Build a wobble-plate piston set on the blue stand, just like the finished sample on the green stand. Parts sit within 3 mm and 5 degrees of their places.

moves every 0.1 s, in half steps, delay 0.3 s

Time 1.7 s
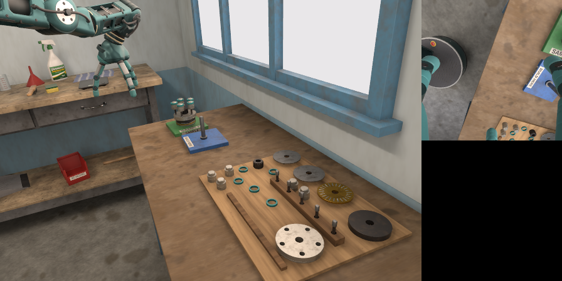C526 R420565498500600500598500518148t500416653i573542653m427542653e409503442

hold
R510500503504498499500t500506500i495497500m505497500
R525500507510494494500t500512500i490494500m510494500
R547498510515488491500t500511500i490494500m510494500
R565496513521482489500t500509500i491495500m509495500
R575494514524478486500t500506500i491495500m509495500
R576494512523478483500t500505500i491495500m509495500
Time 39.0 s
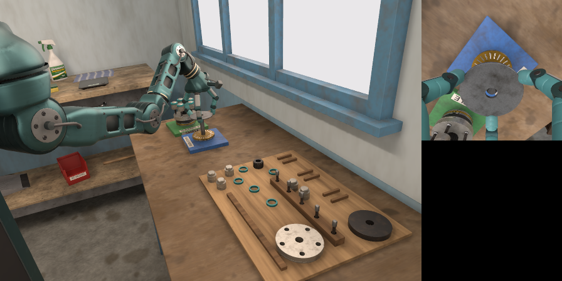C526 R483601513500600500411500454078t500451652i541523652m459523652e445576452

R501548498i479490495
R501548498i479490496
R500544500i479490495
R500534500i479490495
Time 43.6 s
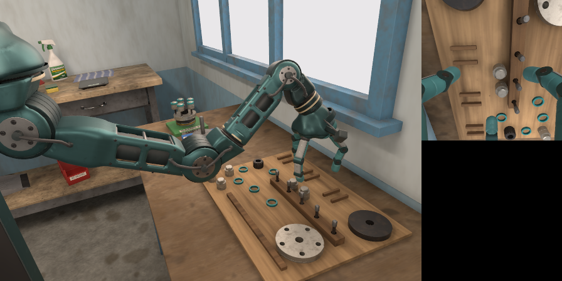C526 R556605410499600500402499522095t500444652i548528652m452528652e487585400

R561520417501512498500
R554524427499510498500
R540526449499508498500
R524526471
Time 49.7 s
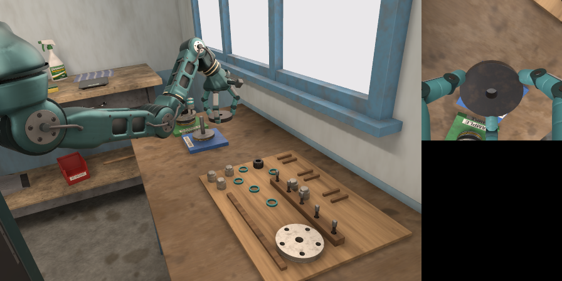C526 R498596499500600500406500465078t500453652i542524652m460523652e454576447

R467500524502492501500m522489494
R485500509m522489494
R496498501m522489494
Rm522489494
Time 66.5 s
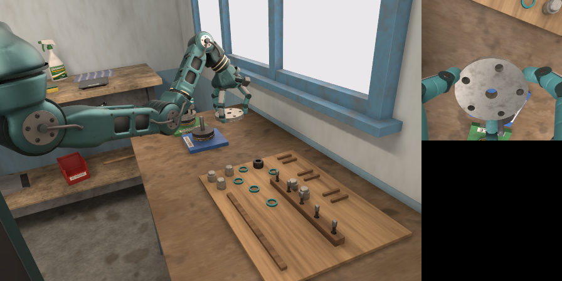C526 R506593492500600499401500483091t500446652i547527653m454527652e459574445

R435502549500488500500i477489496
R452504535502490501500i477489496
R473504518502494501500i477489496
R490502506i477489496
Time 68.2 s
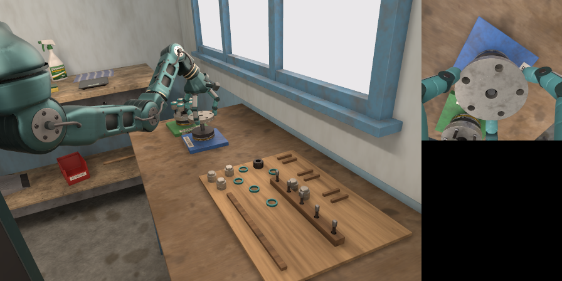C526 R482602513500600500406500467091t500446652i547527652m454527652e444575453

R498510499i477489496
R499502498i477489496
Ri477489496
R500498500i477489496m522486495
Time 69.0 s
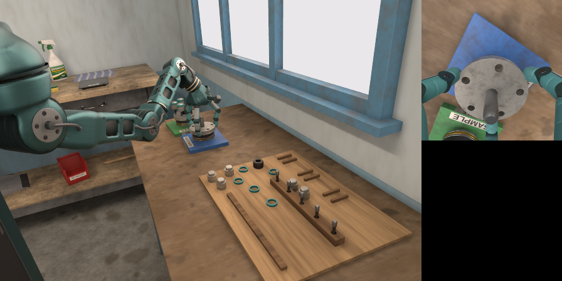C526 R482612513500600500406500467091t500446652i547527652m454527652e443581451

Rt500499500i501500500m499500500
Rt500498500i501501500m499501500
Rt500498500i501501500m499501500
Rt500497500i502501500m498501500
Rt500495500i504502500m495503500
Rt500496500i503502500m496502500
Rt500498500
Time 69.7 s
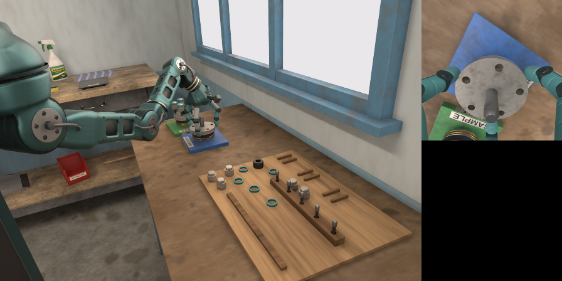C526 R482612513500600500406500467097t500443652i550529653m452528653e443581451

hold
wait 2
R500476500t500507500i496498500m504497500
R501452498t500513500i491495500m509495500
R506428491t500512500i490494500m510494500
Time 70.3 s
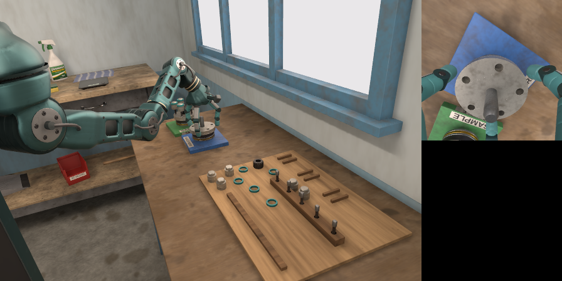C526 R482612513500600500406500467105t500439652i553530653m448530653e443581451

R516422477500504500500i490494500m510494500
R537442452500508500500t500506500i490494500m510494500
R561476427500512500500t500510500i490494500m510494500
R570500415499514502500t500512500i489494500m511494500
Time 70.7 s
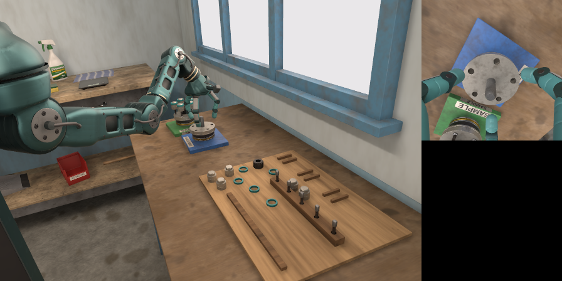C526 R483600512500600500406500467084t500451653i544526653m456525653e444576452

R570510413498514501500t500512500i489494500m511494500
R568514414498514499500t500512500i489494500m510494500
R567518416498516499500t500504499i494497498m506497498
R567522416498516499500t500501500i498499500m502499500
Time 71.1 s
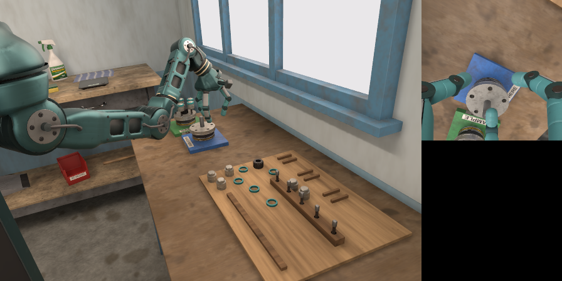C526 R496596496500600501403500476059t500462653i533519653m468519653e451579448

R567526416500516500500t500501500i498499500m502499500
R566528416500516500500t500508498i491495497m509495497
R565530418500516500500t500502500i498499500m501499500
R561532425500514500500t500502499i497498499m503498499
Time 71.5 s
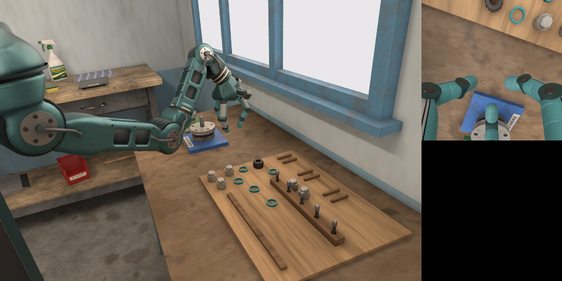C526 R510600477500600500401500487043t500469652i525515652m475514652e460586438

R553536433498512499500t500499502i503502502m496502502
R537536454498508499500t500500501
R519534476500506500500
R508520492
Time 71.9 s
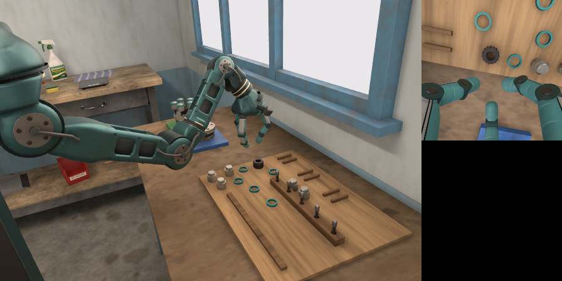C526 R523607460500600501400500498034t500473652i521512652m479512651e467591427

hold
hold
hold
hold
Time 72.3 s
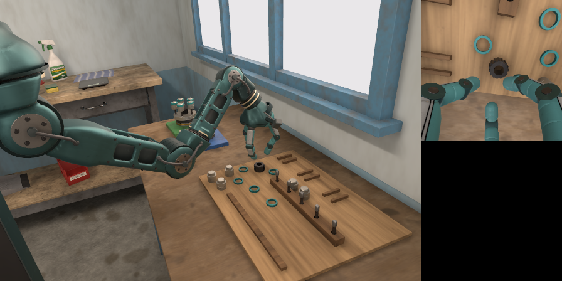C526 R527613455500600500400499502038t500473653i523513653m476514653e469595422

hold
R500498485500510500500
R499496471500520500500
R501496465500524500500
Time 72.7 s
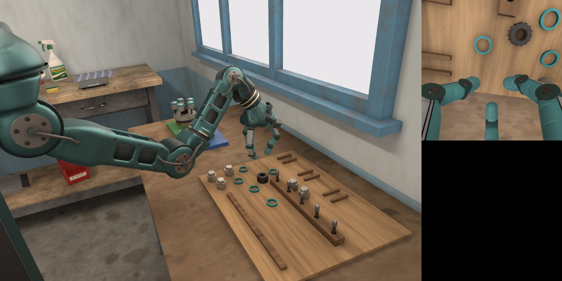C526 R527613455500600500400500502038t500473653i523513653m476514653e468595422

R501494465500528500500
R501494465500530500500
R500496467498528499500
R499504471498522499500
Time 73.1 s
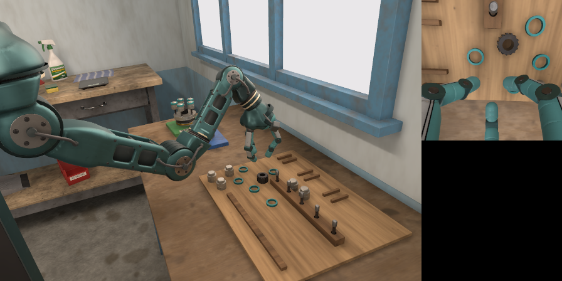C526 R527612449500600500401500517038t500473653i523513653m476514653e469596421

R499510479499514502500
R501508490
hold
R500500500
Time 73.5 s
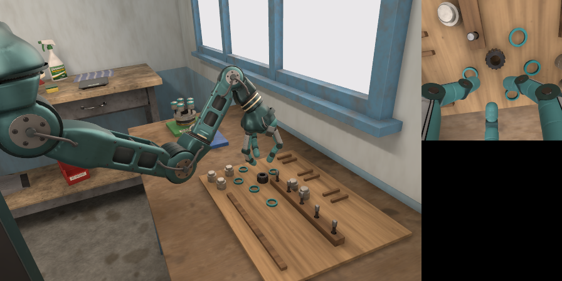C526 R527612442500600500406500535038t500473653i523513653m476514653e469597419

hold
R501498498500498500500
R500498492500486500500
R500498485501474498500
R500498484501470498500
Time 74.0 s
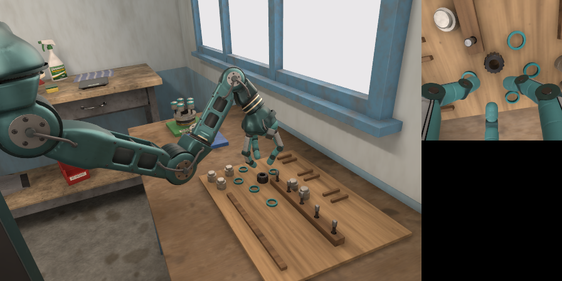C526 R527612441500600500407500536038t500473653i523513653m476514653e470597418

R502496486500468500500
R501496488500466500500
R501496488500466500500
R500496485500466500500
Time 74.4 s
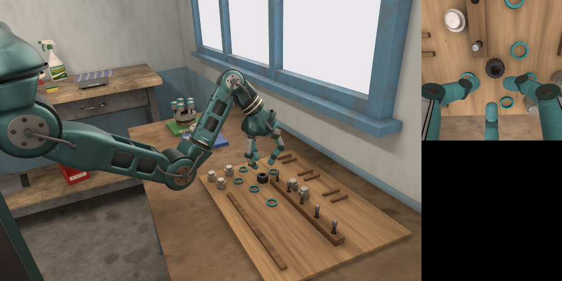C526 R527612438500600500402500518038t500473653i523513653m476514653e469599416

R500498485500468500500
R502504486500474500500
R501508490500482500500
R500506494500492500500
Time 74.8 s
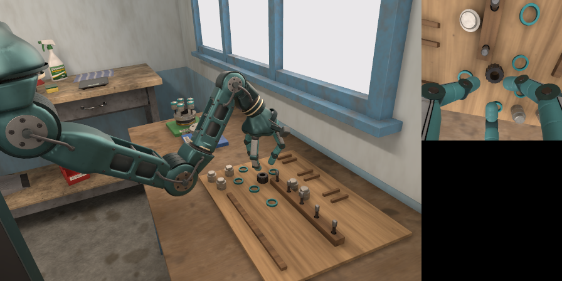C526 R527611436500600500400500492038t500473653i523513653m476514653e470601412

hold
hold
R500520500
R500538500
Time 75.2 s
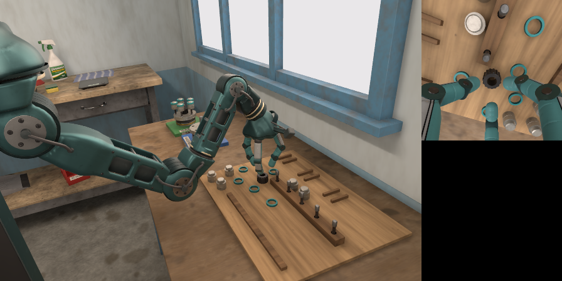C526 R527612434500600500402500481038t500473653i523513653m476514653e470603409

R500544500
R500536500
R500520500
R500506500
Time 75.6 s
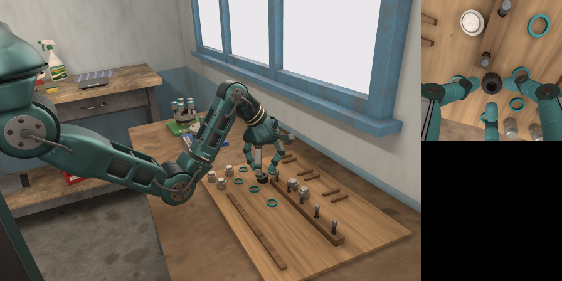C526 R527617434500600500402500481038t500473653i523513653m476514653e468605408

hold
hold
Rt500503500i497498500m503498500
Rt500506500i495497500m505497500
hold
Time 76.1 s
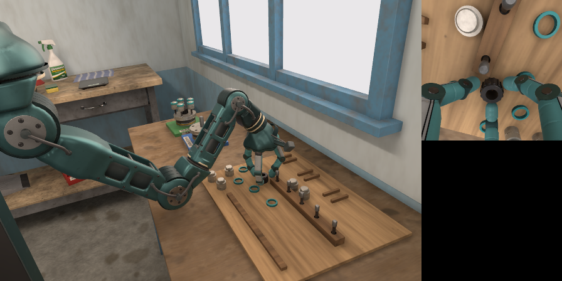C526 R527621434500600500402500481038t500473653i523513653m476514653e466607407

Rt500506500i495497500m505497500
Rt500506500i495497500m505497500
Rt500501500i499499500m505497500
Rt500504498i494497497m505497497
Rt500509495i488493493m511494493
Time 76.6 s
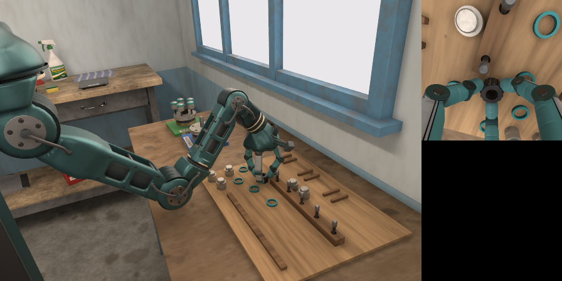C526 R527621434500600500402500481027t500478653i519511653m481511653e466607407

Rt500511495i486492493m512493493
R499492502
R497484505500498500500i488493494
R489484520500494500500
R478490538500492500500
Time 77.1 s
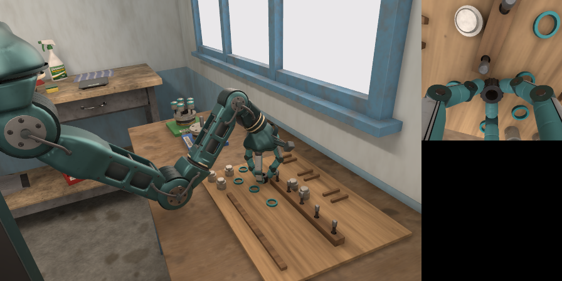C526 R527621434500600500402500481023t500480652i517510653m483510652e466607407

R467488553500490500500i487492493m512493494
R462482565500490500500t500511495i485491492m514492493
R456474573500490500500t500513494i484490491m515491492
R452470580502490501500i483490491m516491491
